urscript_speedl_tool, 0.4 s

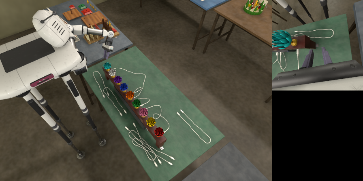R -316 1268 1269, -27 81 -52, -68 22 70, 29. Base. Camera 2248, -2 82 57, 100 2 0

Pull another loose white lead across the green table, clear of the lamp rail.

speedl(in_tool([-0.008, 0.083, 0.175, -0.61, 0.18, 0.06]), a=5)
rq_move(189)
set_base([0.000, 0.000, 0.000])
